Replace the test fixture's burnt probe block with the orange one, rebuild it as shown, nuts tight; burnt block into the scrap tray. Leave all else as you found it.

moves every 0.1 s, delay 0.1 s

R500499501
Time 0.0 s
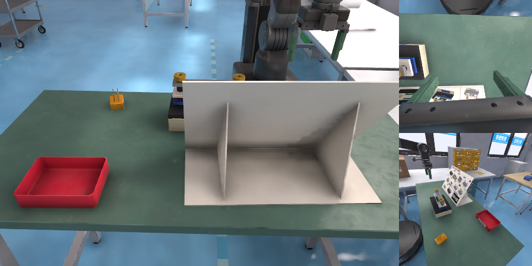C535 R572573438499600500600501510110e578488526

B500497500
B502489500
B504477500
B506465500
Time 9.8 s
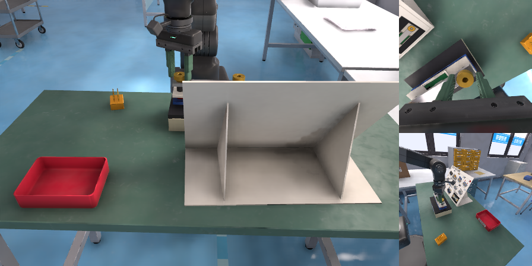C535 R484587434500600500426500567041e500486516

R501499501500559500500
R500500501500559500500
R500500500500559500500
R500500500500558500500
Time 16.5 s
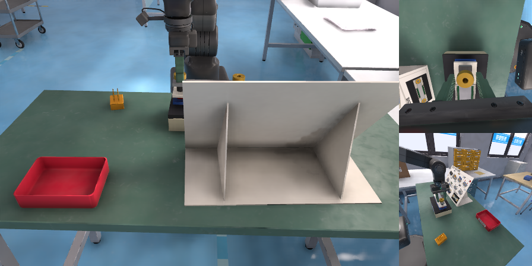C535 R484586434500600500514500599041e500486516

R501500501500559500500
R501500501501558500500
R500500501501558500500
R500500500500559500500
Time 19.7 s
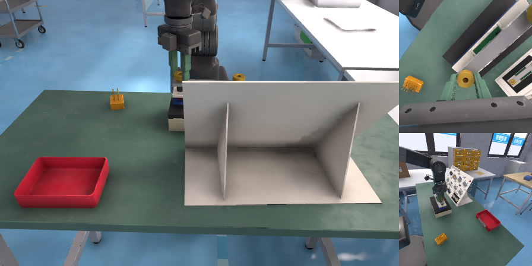C535 R484586434499600500588501452032e500486516

R500499501500441499500
R500499501500441499500
R500499501500442500500
R500499501500442500500
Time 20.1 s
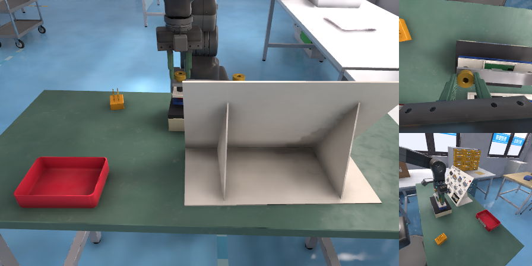C535 R484586434499600500593501537032e500486516

R500499501500441499500
R500499501500441499500
R500499501500441500500
R500499501500441500500
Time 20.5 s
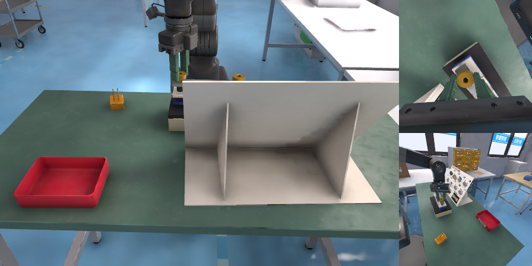C535 R484586434499600500531500595032e500486516

R500499501500442500500
R500499501500442500500
R500499501500441500500
R500499501500441500500
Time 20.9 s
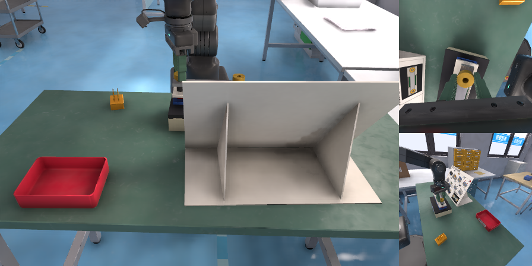C535 R484586434500600500448500585032e500486516

R500499501500441500500
R500499501500445500510
R500499501500466500509
R500499501500488500500
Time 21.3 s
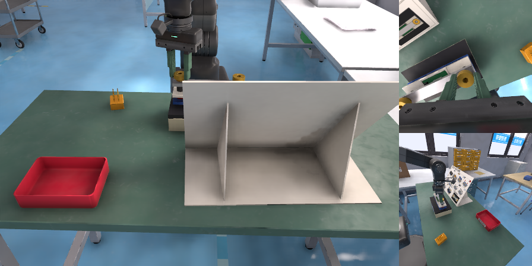C535 R484586434500600500404500528036e500486516

R500499501500498500500
hold
hold
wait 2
R500500501500524500500
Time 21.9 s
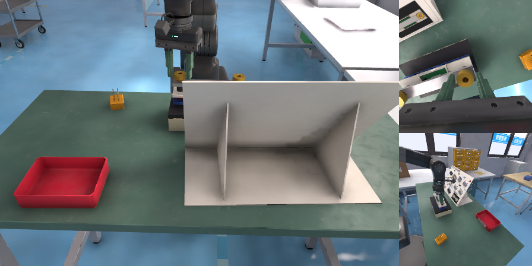C535 R484586434500600500404500527041e500486516

R500500501500548500500
R500500500500558500500
R501500500500559500500
R501500500500559500500
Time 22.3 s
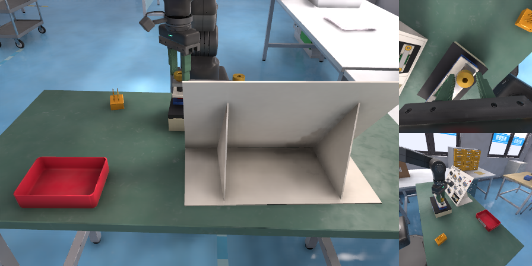C535 R484586434500600500451500587041e500486516

R500499501500558500500
R500499501500558500500
R500499501500559500500
R500500500500559500500
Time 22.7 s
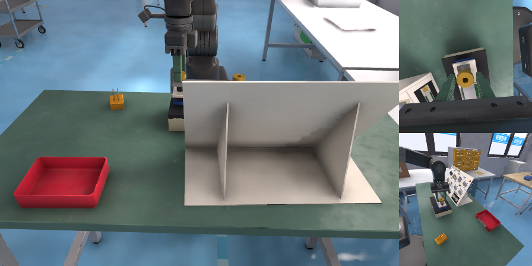C535 R484586434500600500535500594041e500486516

R500500500500559500500
R500500501500558500500
R500499501500558499500
R500499500500559499500
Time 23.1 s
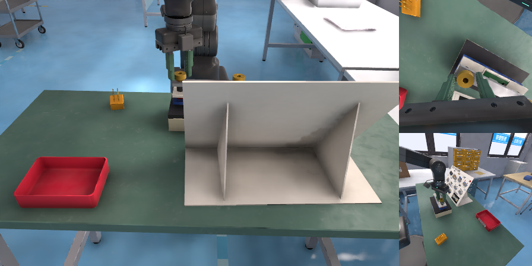C535 R484586434500600500594500533041e500486516

R500500500500559500500
R500500501501558500500
R500500501501558500500
R500500500500559500500
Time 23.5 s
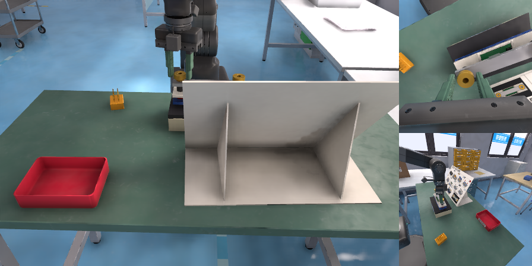C535 R484586434500600500586500449041e500486516

R501499500500559500500
R501499501500559500500
R500500501500559500500
R500500501500558500500
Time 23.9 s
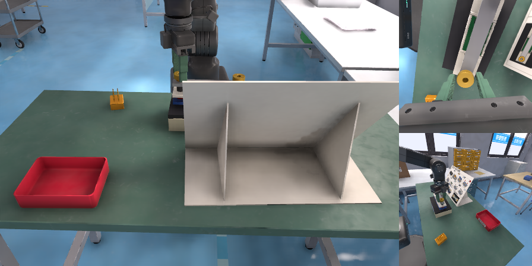C535 R484586434500600500505500400041e500486516

R500499501500558500500
R500499500500559500500
R500500500500555500481
R500500501500534500500
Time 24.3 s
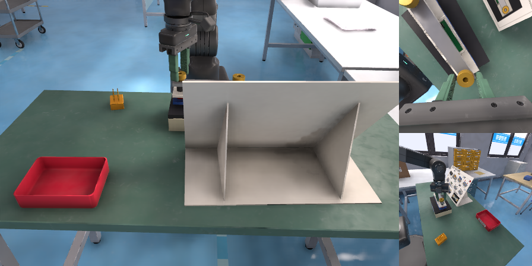C535 R484586434500600500436500423041e500486516

R500500501500512500500
hold
R500499501500496500500
R500499501500476500500
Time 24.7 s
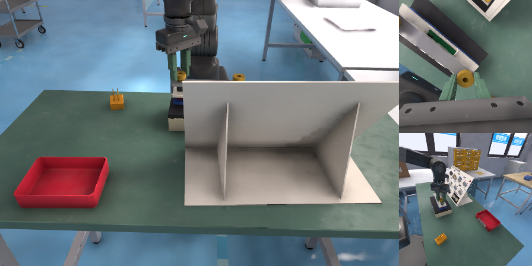C535 R484586434500600500430500429032e500486516

R500499501499454500500
R500499501499443500500
R500499501499442500500
R500499501499441500500
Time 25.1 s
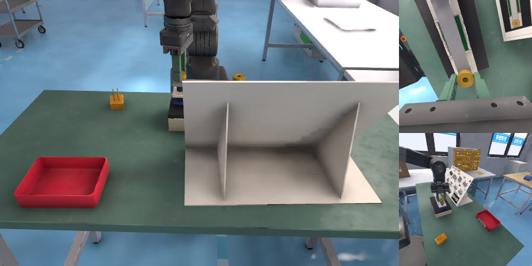C535 R484586434500600500509500400032e500486516

R500499501499441500500
R500499501499441500500
R500499501499442500500
R500499501499442500500
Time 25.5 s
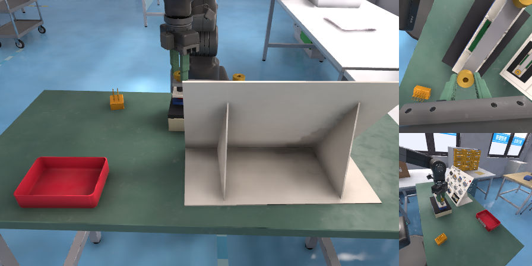C535 R484586434499600500575501434032e500486516

R500499501500441499500
R500499501500441499500
R500499501500441499500
R500499501500441499500
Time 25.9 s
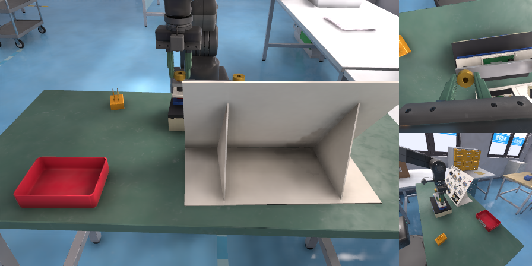C535 R484586434499600500599501516032e500486516

R500499501500442499500
R500499501500442499500
R500499501500441499500
R500499501500441500500
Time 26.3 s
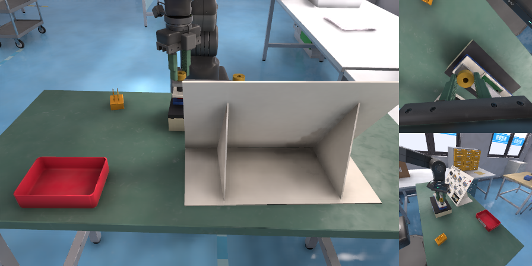C535 R484586434500600500542500591032e500486516

R500499501500441500500
R500499501500441500500
R500499501500442500500
R500499501500442500500
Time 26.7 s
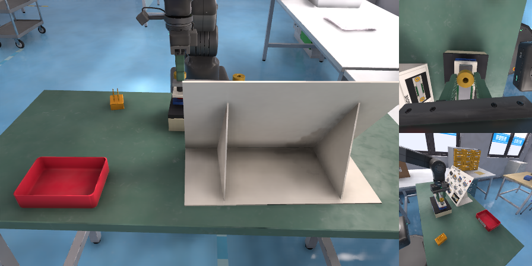C535 R484586434500600500467500595032e500486516

R500499501500441500500
R500499501500441500500
R500499501500445500510
R500499501500465500509
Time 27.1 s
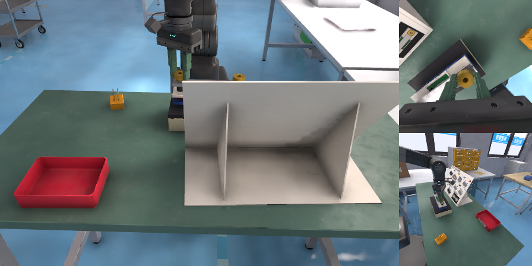C535 R484586434500600500407500538032e500486516

hold
hold
hold
hold
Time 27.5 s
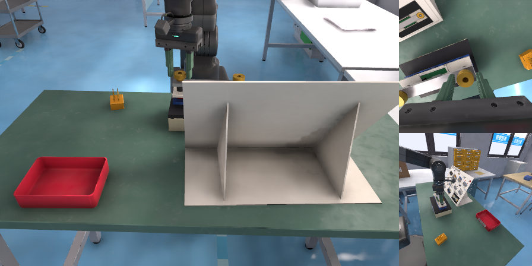C535 R484586434500600500404500527041e500486516

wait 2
R500500500500524500500
R500500500500548500500
R500500500500558500500
R500499501500558500500
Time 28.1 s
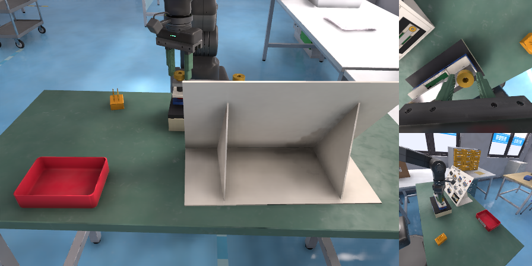C535 R484586434500600500433500574041e500486516

R500499501500559500500
R500500501500559500500
R500500500500558500500
R501500500500558500500
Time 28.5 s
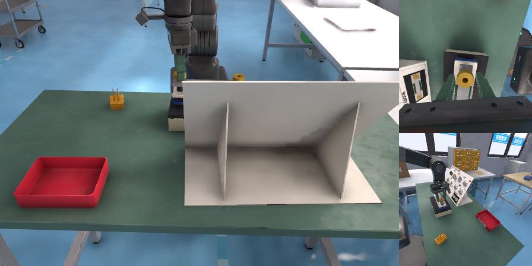C535 R484586434500600500503500600041e500486516

R501499501500559500500
R500499501500559500500
R500500501500559500500
R500500500500558500500
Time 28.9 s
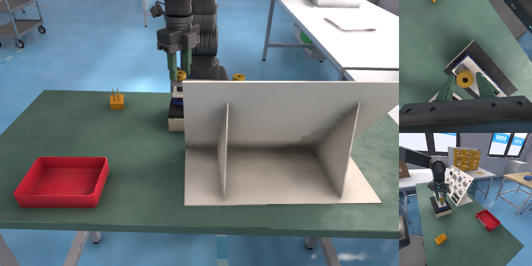C535 R484586434500600500579501562041e500486516

R500500500500558499500
R500499500500559499500
R500499501501559500500
R500500501501558500500
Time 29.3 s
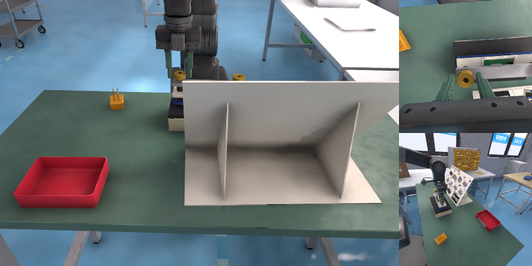C535 R484586434500600500595500469041e500486516

R500500501500558500500
R500500501500559500500
R501499500500559500500
R500500500500559500500
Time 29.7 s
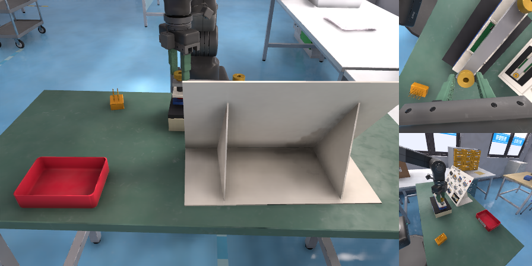C535 R484586434500600500537500407041e500486516

R500500501500558500500
R500500501500558500500
R500499500500559500500
R500499500500555500481
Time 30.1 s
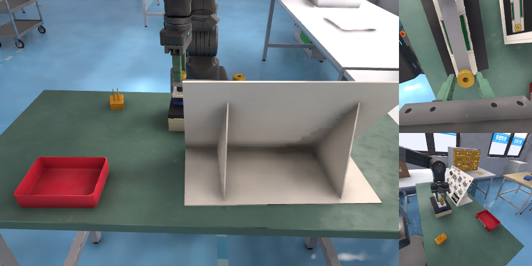C535 R484586434500600500453500412041e500486516

R500500501500534500500
R500500501500513500500
hold
hold
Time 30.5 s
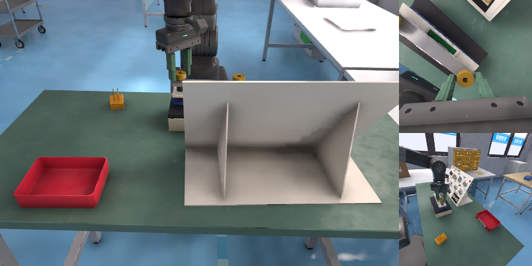C535 R484586434500600500428500431033e500486516

hold
R501499500500495500500
R501499500500475500500
R501499500499454500500
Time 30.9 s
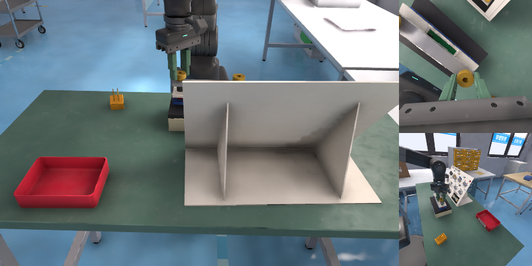C535 R484586434500600500433500426032e500486516

R501499501500444500500
R501499501500441500500
R501499501499441500500
R501499501500441500500
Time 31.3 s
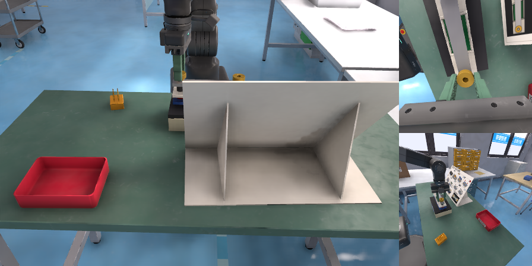C535 R484586434500600500509500400032e500486516

R501499501500441500500
R501499501500441499500
R501499501500441499500
R501499501499441500500
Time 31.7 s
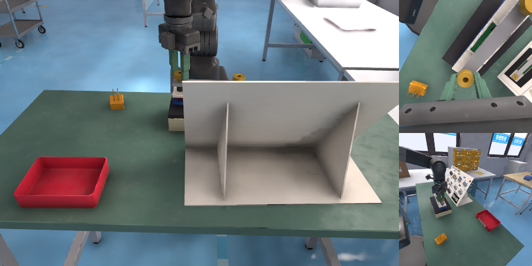C535 R484586434500600500582501443032e500486516

R501499501500441500500
R500499501500442499500
R500499501500442499500
R500499501500441500500
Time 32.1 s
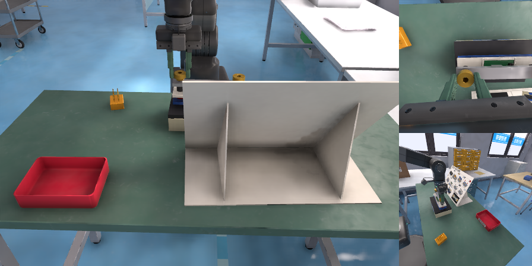C535 R484586434500600500597500526032e500486516

R500499501500441500500
R500499501500441500500
R500499501500441500500
R500499501500442500500
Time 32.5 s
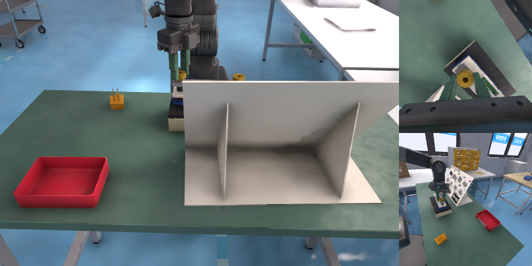C535 R484586434500600500531500595032e500486516

R500499501500442500500
R500499501500441500500
R500499501500441500500
R500498501500441500500
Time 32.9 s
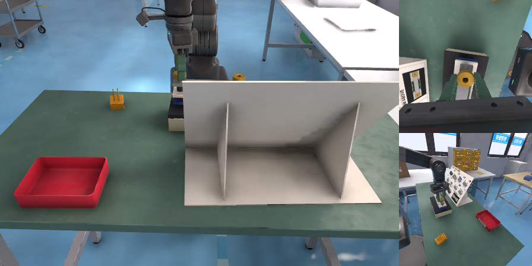C535 R484585434500600500457500590032e500486516

R500498500500441500500
R500498500500445500500
R500499501500466500500
R500499501499488499500
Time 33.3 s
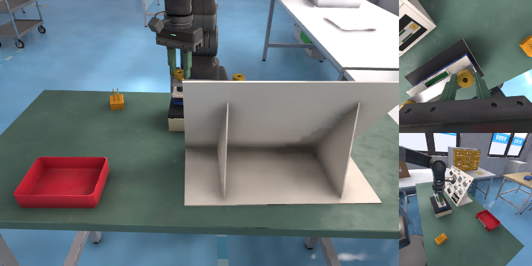C535 R484585434499600500404499529032e500486516

hold
R500499500500500500500
R500499500
R500495501500502500500
